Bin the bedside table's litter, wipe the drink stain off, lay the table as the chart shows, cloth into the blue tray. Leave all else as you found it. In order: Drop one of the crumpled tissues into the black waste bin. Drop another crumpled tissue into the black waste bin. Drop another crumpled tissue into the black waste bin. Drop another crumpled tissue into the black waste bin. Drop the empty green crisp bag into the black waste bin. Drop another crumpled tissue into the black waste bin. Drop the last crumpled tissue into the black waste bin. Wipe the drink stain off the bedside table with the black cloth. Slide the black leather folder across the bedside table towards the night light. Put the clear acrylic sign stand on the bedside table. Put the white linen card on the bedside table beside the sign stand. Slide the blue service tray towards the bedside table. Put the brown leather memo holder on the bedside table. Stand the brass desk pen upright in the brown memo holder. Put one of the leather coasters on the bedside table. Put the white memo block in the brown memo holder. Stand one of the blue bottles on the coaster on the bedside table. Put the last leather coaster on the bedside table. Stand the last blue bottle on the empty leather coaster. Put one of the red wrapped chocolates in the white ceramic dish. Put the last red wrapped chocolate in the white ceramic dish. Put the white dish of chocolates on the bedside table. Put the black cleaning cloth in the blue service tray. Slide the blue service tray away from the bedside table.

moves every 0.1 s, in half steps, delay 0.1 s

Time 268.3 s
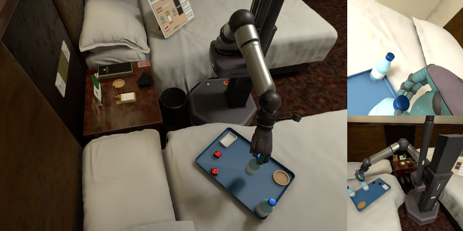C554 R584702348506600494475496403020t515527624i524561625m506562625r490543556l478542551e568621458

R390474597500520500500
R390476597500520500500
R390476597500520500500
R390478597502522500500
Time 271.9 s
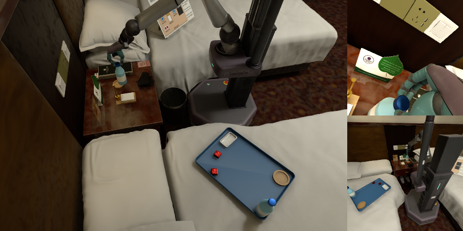C554 R416699491497600494400497504020t514527624i524561625m506562625r490543556l478542551e524608517

R456546540
R482540517
R497524506
hold
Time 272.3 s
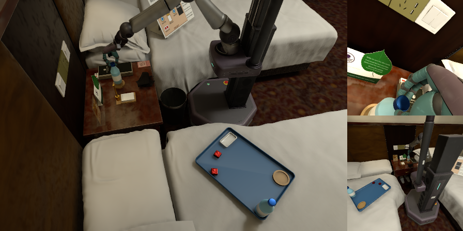C554 R408706498496600494401496510020t514526624i524561625m506562625r490543556l478542551e516615517

hold
hold
hold
hold
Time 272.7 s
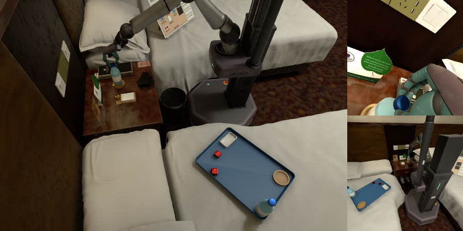C554 R408707498495600494401496510020t514526624i524561625m506562625r490543556l478542551e516616517

R502496500
R504496499
hold
hold
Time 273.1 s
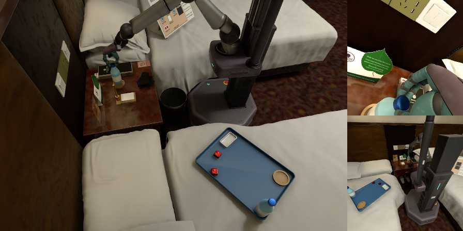C554 R408707498495600494401496510020t514526624i524561625m506562625r490543556l478542551e516616517

hold
hold
R502498500
R504500501
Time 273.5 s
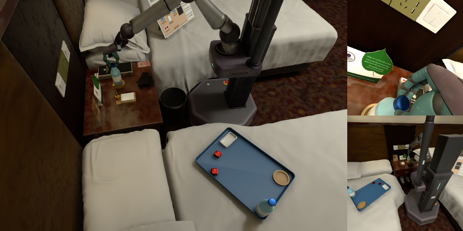C554 R409707498495600494401496510020t514526624i524561625m506562625r490543556l478542551e516616517

R504502499
R505504497
R505504497
R504506499
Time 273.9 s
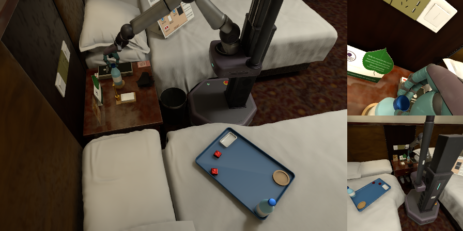C554 R409708497495600494401496510020t514526624i524561625m506562625r490543556l478542551e516616516

R502506500
R502506500
R502504500
R502504500
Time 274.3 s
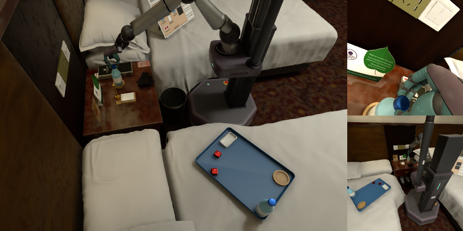C554 R409709497495600494401496510020t514526624i524561625m506562625r490543556l478542551e516616516

R502504502
R502506502
R502506502
R502498500t501515496m500494498
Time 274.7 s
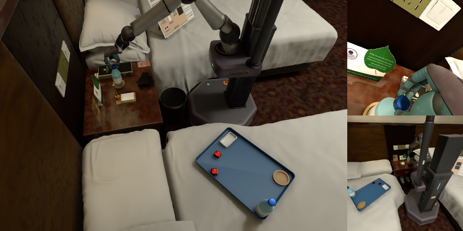C554 R409710497495600494401496510020t514527624i524561625m506562625r490543556l478542551e515617516

R502498500t500507499i500496499m500497499
Rt500499500i500501500m500501500
Rt500497500i500503500m500503500
Rt500496500i500505500m500504500
Rt501489500i500515500m500513500r500499502l500499501
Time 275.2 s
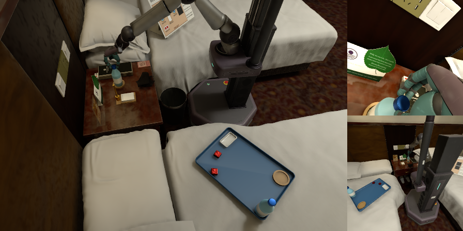C554 R409710497495600494401496510024t514525624i524563626m506564625r490543556l478542551e515617516

Rt501493500i500513500r500498506l501498505
Rt501496500i500508500m500508500r500499504l501497505
Rr500497504l501498505
R502480500r500498504l500500503
